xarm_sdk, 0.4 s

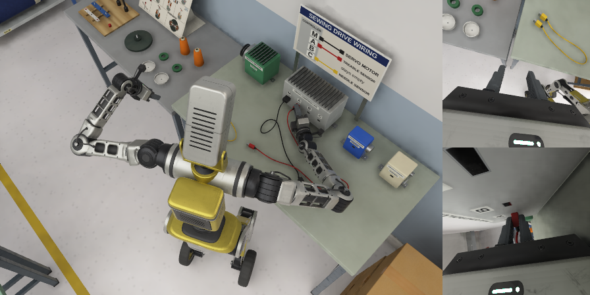R 559 -223 60, 89 45 0, 0 0 -100, 13. L 363 381 180, 48 -22 -85, -42 -91 0, 46. Base. Camera -456 -293 1451, 45 21 -87, 33 -94 -5
right.set_servo_cartesian([559.1, -222.6, 60.0, -90.0, 0.1, -63.2])
right.set_gripper_position(100)
left.set_servo_cartesian([362.6, 381.4, 180.4, -179.7, -31.8, -25.1])
left.set_gripper_position(357)
base.move(0.0, 0.0, 0.0)

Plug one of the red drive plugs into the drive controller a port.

right.set_servo_cartesian([558.4, -223.2, 60.0, -90.0, 0.1, -63.7])
right.set_gripper_position(355)
left.set_servo_cartesian([362.4, 381.3, 180.6, -179.7, -31.9, -25.1])
